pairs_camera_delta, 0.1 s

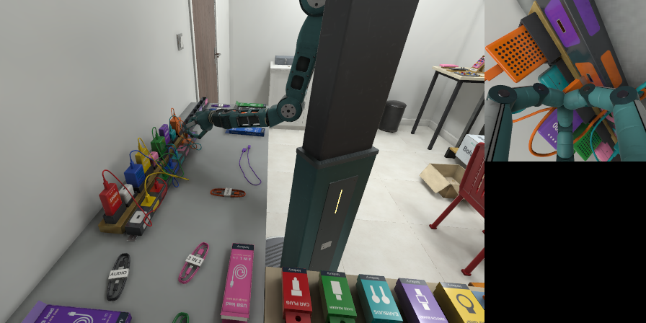R -259 -136 1167, -82 41 39, 16 83 -54, 0, tips 0 -9 137, 5 3 135, -9 5 138. Base. Camera 580, 1 -85 -53

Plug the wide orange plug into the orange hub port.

position x=-1 y=+1 z=+0 rotation rx=-0.5 ry=-0.2 rz=-0.2 grip=-1 thumb thumb_x=+0 thumb_y=+10 thumb_z=-7 index index_x=-9 index_y=-5 index_z=-7 middle middle_x=+13 middle_y=-7 middle_z=-10 | base forward=+0 left=+0 turn_left=+0.0
